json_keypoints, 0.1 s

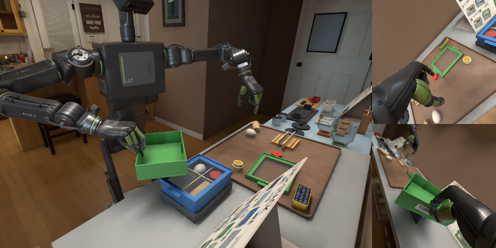R 421 -164 173, 28 38 -88, 53 70 47, 0, tips 15 40 124, 24 52 126, 7 54 125, -10 42 56, -22 41 51. L 445 349 218, -8 0 -100, -100 1 8, 45, tips 15 -6 125, 15 -88 126, 7 -44 74, -9 -40 66, -21 -39 59. Base. Camera 966 -382 512, -73 55 -40, 60 80 0
{"right": {"points": [387.7, -210.0, 278.6, 415.8, -171.0, 168.2, 426.3, -156.9, 177.7], "thumb": [14.8, 39.7, 123.9], "index": [23.9, 51.7, 125.8], "middle": [7.4, 53.6, 125.1], "ring": [-10.0, 42.4, 56.1], "little": [-21.7, 41.5, 51.3]}, "left": {"points": [454.8, 348.7, 337.3, 412.8, 349.4, 220.3, 477.9, 348.6, 215.2], "thumb": [14.8, -5.6, 124.9], "index": [15.3, -88.1, 125.7], "middle": [6.6, -43.6, 73.8], "ring": [-9.5, -39.8, 65.6], "little": [-21.1, -38.7, 59.4]}, "base": [0.0, 0.0, 0.000]}

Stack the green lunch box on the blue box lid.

{"right": {"points": [396.4, -194.1, 285.7, 427.3, -157.4, 175.3, 438.9, -144.2, 184.7], "thumb": [20.8, 61.7, 114.9], "index": [19.9, 38.6, 120.7], "middle": [5.1, 40.0, 117.1], "ring": [-10.4, 41.9, 56.5], "little": [-21.1, 40.6, 52.1]}, "left": {"points": [454.8, 348.7, 337.4, 412.8, 349.4, 220.3, 478.1, 348.6, 215.2], "thumb": [14.7, -5.9, 124.9], "index": [14.5, -88.0, 125.6], "middle": [6.6, -43.6, 73.0], "little": [-20.9, -38.7, 59.5]}, "base": [-0.1, -0.1, 0.000]}
